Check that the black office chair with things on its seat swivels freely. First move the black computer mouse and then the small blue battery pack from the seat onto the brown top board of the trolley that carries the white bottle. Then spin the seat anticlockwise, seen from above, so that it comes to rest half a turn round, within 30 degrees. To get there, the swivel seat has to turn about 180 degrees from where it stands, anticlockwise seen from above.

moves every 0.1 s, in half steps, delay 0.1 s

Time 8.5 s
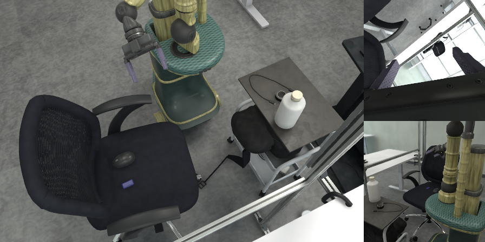C561 R459701407532549419592464515110e491638503

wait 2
R496506499501500503500
R491516496505498504500
R485528494508496507500
R479538494510496513500
R474548494513494516500
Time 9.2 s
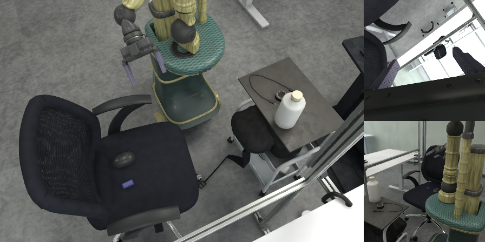C561 R456705406532553421593467515110e489638501

R471556493516492519500
R465568491519490523500
R462576492520486525500
R458582492521484528500
R454590492524480533500
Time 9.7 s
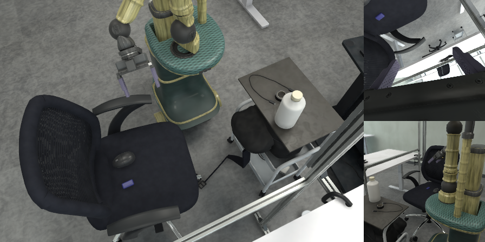C561 R447723404526571434596484521110e479638490

R452596492525476536500e457514429
R449598493526474538500e462518421
R449600493527470541500
R446598494527466541500
R450596491525460540500
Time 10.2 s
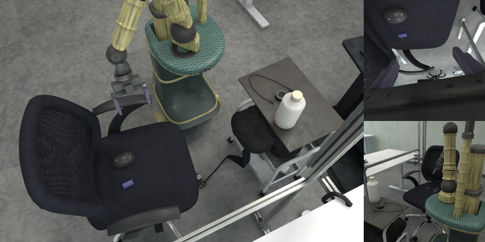C561 R434749402511590458589510544110e467642471

R449594488524456542500
R451590487524454542500
R453586482523450541500
R459582478521448539500
R463576475520448538500
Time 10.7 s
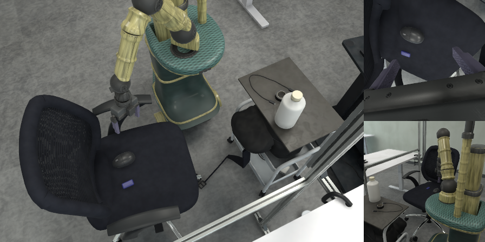C561 R421774398488597479554524580110e461654448

R471570471518448535500
R476564469517448533500
R480562469516450530500
R486556469514452525500
R495550470513456522500
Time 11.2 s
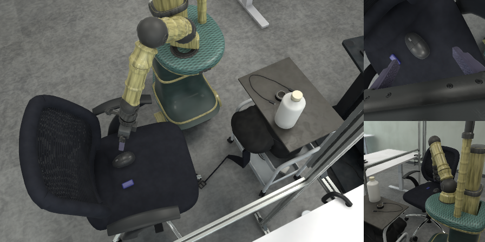C561 R414792389467593483503519598110e464669427

R497544471512458520500
R502538473509464516500
R502532479508470514500
R503526482506474511500
R503522486503480508500
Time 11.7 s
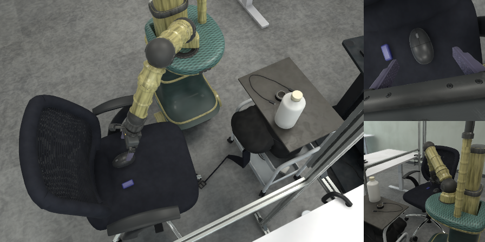C561 R414803382459589479467507594110e469681416

R503514493502488505500
R501506496501494503500
hold
hold
hold
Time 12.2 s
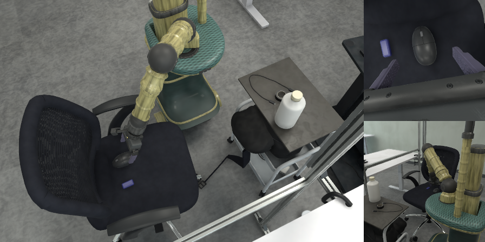C561 R414805380458588477459504591110e470685413

R493514497500500500478
R484530492
R478542489
R479542487
R481540488
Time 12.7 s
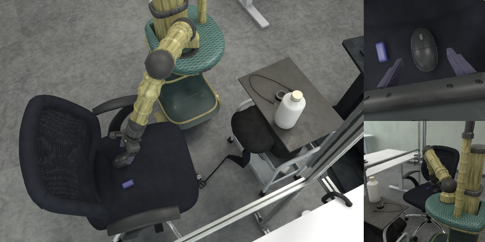C561 R411812379458588477459504591088e467690411

R482534491
R485528494
R489520496
R494512498
R499504497498500499460
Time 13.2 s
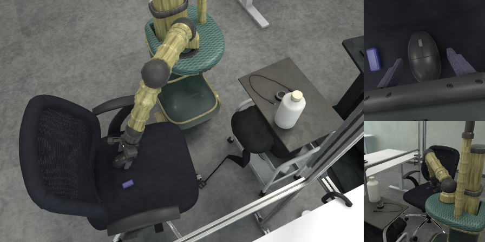C561 R407820376458588477459504591088e462699408

R498502499500500500460
R498502499500500500460
R500502500500500500460
R500502500500500500490
R500502500500500500490
R500500500500500500490
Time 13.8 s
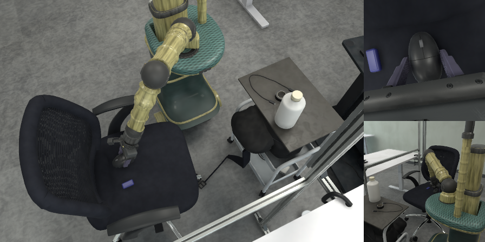C561 R407820376458588477459505591063e462700407

R502488501
R502474501
R504458500
R508448501
R514438503
R519436505
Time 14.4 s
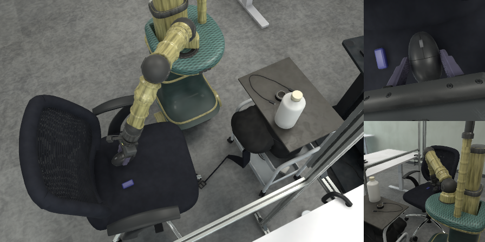C561 R408813376458588477459505591063e464693410

R522440504
R522450504
R514470503
hold
hold
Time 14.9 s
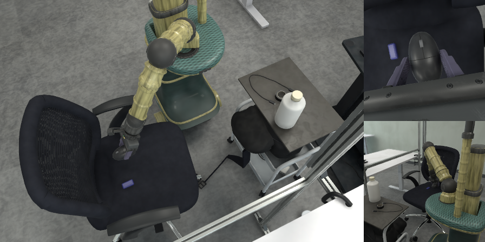C561 R413799378458588477459505591063e470681415

hold
R515472506
R532446512500496500500
R550426515500490500500
R560424517500486500500
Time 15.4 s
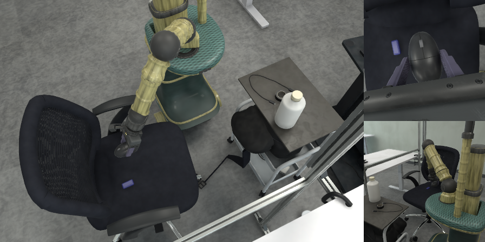C561 R417792380459588476457505590063e473676418

R575424517502480501500
R585426518502472501500
R590432518502468501500
R594438518500468500500
R599446517500466500500
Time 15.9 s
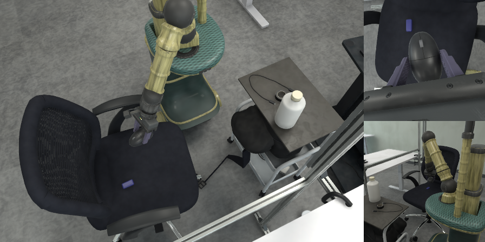C561 R439773385465588468437504578063e486658435

R601450516502466501500
R600454518502466501500
R604458520503466499500
R606462520500466500500
R606466520500468500500
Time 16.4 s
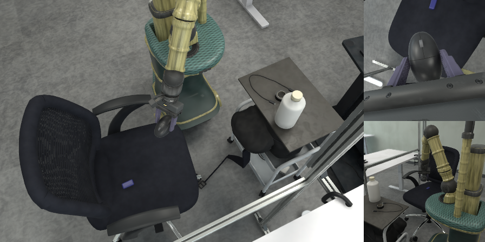C561 R466761390477588459416503554063e496647456

R608470521502468501500
R607470523502466501500
R610474526500466500500
R609476528500468500500e501488552
R609478528500466500500e497490546
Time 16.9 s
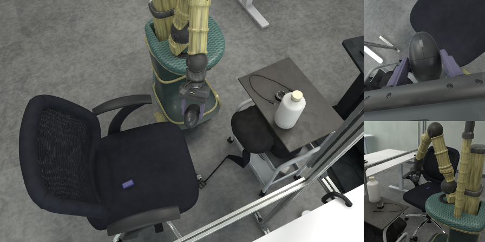C561 R495753397490589455404502526063e503642473

R610478532500466500500e495492541
R608480536502466501500
R608482538502466501500
R607484540500466500500
R605486545500466500500
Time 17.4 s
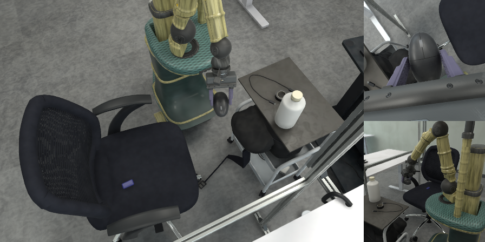C561 R525748407504589454400501495063e502640483

R603488549500466500500
R602490551500466500500
R601490555500466500500
R599494559502466501500
R598496562502466501500
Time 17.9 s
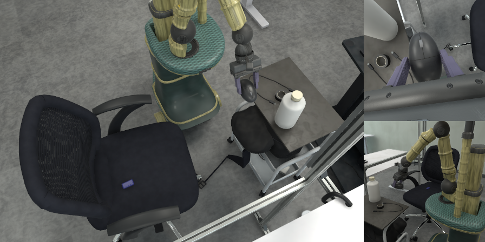C561 R552746421517589458407500464063e503640488

R597498566500466500500
R592502566500466500500
R591506570500466500500
R589510569500468500500
R590514572500468500500
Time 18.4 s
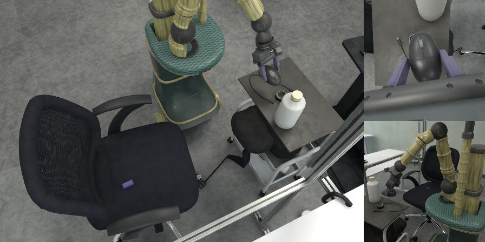C561 R577747439528589465422500437063e510641490

R585524568500472500500
R579532561500478500500
R568542552502486501500
R553550540502492501500
R537556525
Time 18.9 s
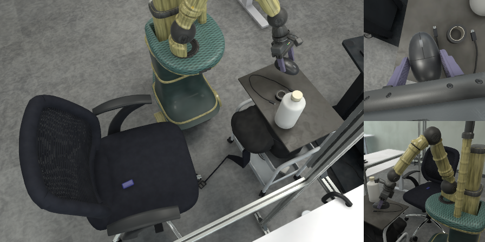C561 R598756456534590472437499423063e525647493

R524556516
R512548507
R504542501
R502530501
R499520502
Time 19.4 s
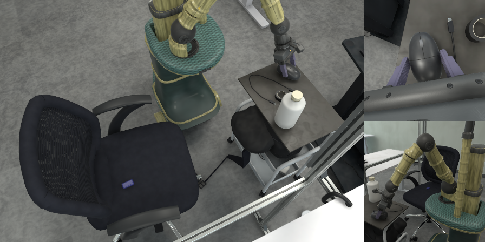C561 R603769459534590472437499422063e539654496

R497510501
hold
hold
R500498500500498500520
hold
hold
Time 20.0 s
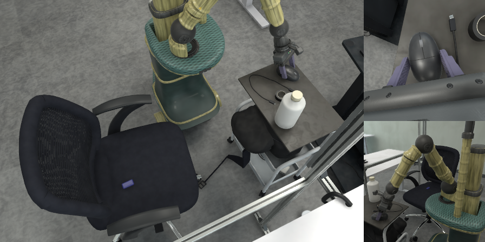C561 R603771459534590472438499422071e541656496

hold
R500498500
R496480500
R488458502
R477438499
R465430491498502499500
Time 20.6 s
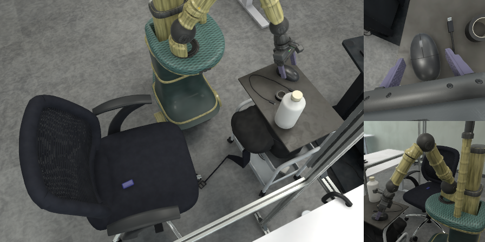C561 R601767459534590472438499422083e537653496

R445428476498506499500
R428434463500510500500
R415446449500518500500
R408462440500524500465
R406478437500528500500
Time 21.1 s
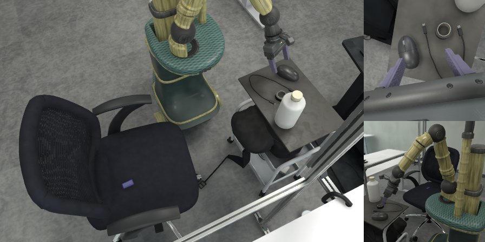C561 R586750451533589469432500427083e516643494

R404486432498532499500
R404494432497534501500
R404500432497536501500
R405504430498536499500
R405508430498534499500
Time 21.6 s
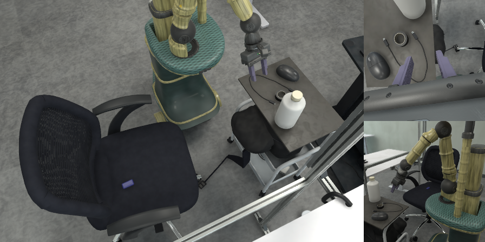C561 R560746433523589460414499449048e503640491

R405512430499534502500
R407514431499534502500
R404518432497534501500
R403520434497534501500
R407520435500534500500
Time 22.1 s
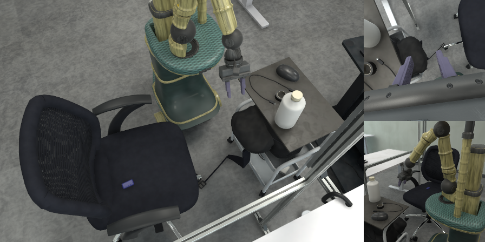C561 R535750414509589454402499479048e503640486

R405522435500534500500
R403526436497534501500
R403526440497534501500
R403526440499534502500
R401526440500534500500
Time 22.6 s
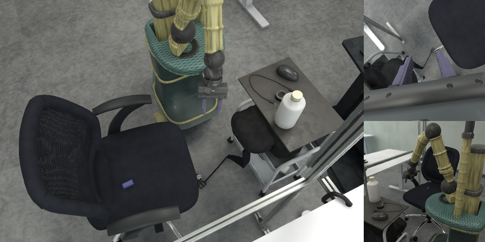C561 R510756397494588453401499511048e509644473

R402528442498532499500
R401530446497534501500
R403530447499534502500
R403532447499534502500
R400534448497534501500
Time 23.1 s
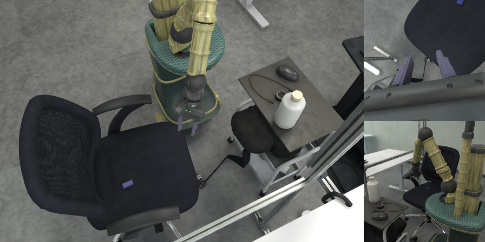C561 R484764381479588457409499541048e507651452

R403536451497534501500
R403538451500534500500
R404540454500534500500
R405544456497532501500
R407548457499532502500
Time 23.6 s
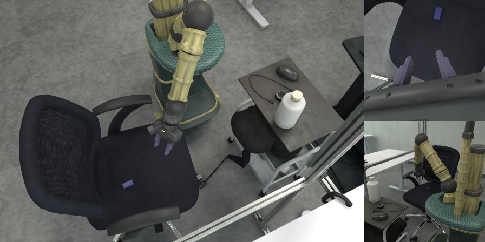C561 R457774367466588465426499568048e500663432

R411554459499534502500
R413560459499534502500
R421564465499528502500
R430566470497524501500
R443564475497516501500
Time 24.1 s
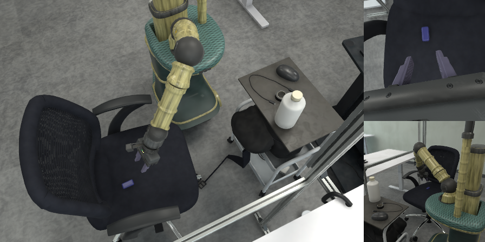C561 R434790356456587477450498586048e491683413

R454562480499510502500
R467558487500506500500
R478550491
R487528495
hold
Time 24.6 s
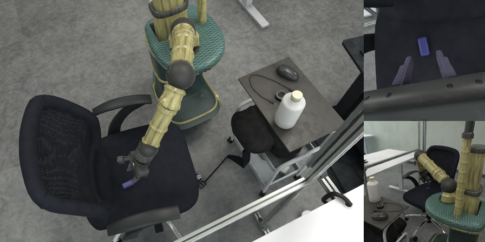C561 R422806351454587481458498591048e483700404

R500498500
hold
R498502499
R493514495
R486528492
R480538490
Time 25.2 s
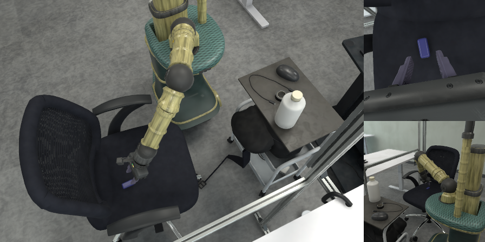C561 R421808350454587480458498591048e482702404

R477540489
R480538490
R481532493
R487526495
R489520496
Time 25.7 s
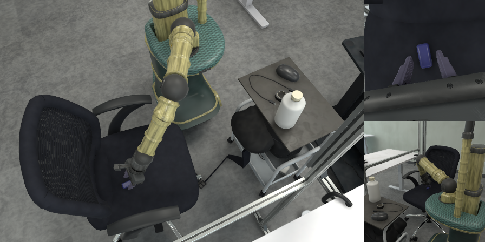C561 R416818347454587481458498591048e477712401

R493510497
R496504499500500500460
R500502500500500500460
R500502500500500500465
hold
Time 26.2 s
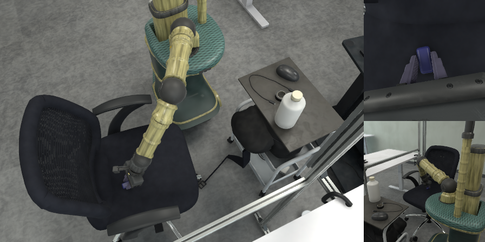C561 R414821346454587481458498591028e475715400

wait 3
R500490500
R500476500
R504458501
R509446504
R515438506
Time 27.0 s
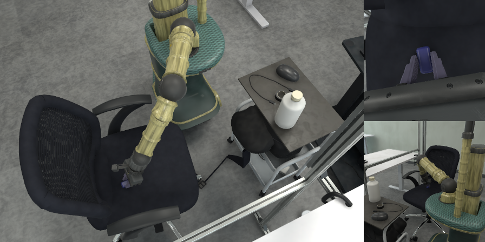C561 R415816346454587480458498591027e476711401

R517436505
R521442506
R521452506
R513470505
R506488502
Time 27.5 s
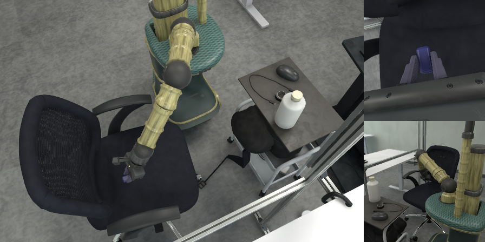C561 R420801348454587480458498591027e481698405

hold
hold
R512472507
R529446514499496502500
R546424520499490502500
R558422523500484500500
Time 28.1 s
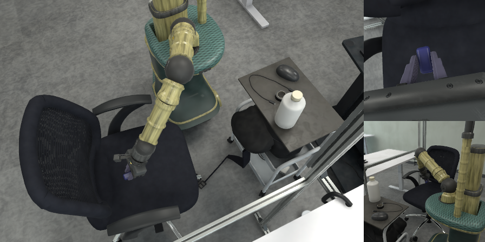C561 R423795350454586480457498590027e485692408

R566420524500478500500
R575422523500472500500
R583426524500468500500
R589432524500466500500
R593438526500466500500
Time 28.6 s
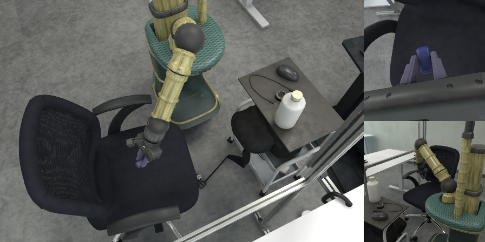C561 R441775356459586470438499579027e494671423

R597444525500466500500
R599450526500466500500
R600454529500468500500
R602460531500466500500
R603464532500466500500
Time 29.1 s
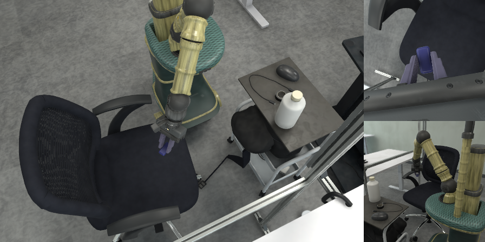C561 R468760364471586458417499555027e502656442

R605468535500466500500e507468563
R604470537500466500500
R604472541500466500500
R605476545500466500500
R603480549500468500500
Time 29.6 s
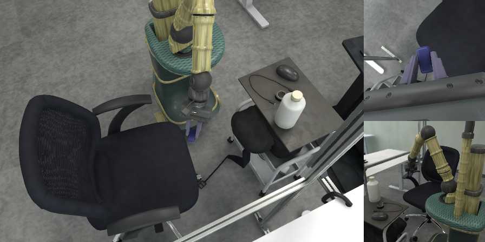C561 R495752374485586451403498526027e505647459

R599482554501468498500
R599484560501466498500
R595486563500466500500
R594490567500466500500
R591494570500466500500
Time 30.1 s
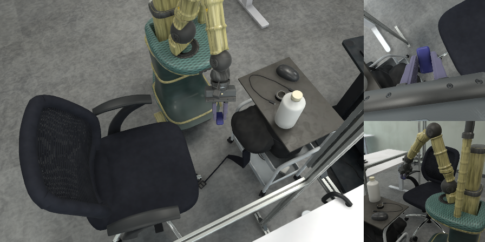C561 R522747390501586448400499495027e505643474

R589496574498466499500
R588500578500466500500
R584504581501466498500
R582508582501466498500
R581512584500466500500
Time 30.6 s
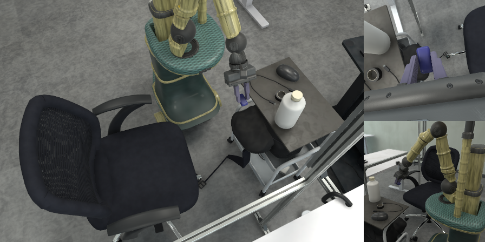C561 R546747410517585451407499465027e505641484

R579518583500466500500
R574526581500470500500
R571534577501476498500
R563546564501482498500
R550554548500488500500
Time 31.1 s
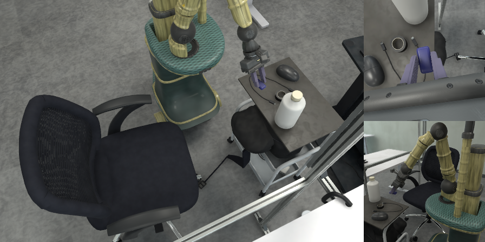C561 R566753432531585458420499440027e513642492

R534558533
R521556519
R512550509
R505544504
R501532503
